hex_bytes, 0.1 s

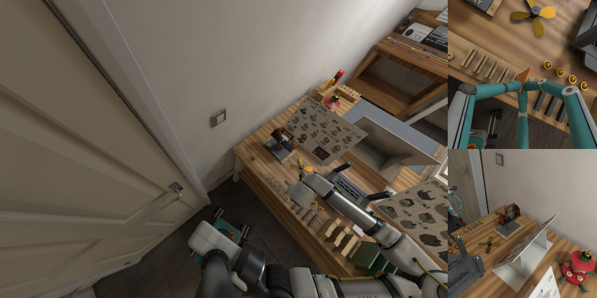R 384 850 192, 32 91 28, 62 3 -78, 0, tips 0 -8 198, 4 3 199, -4 3 199. Base. Camera 996, 0 88 47, 100 1 0

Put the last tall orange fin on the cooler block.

84D79E7C3800800800E86800800800800800800800800800800800800
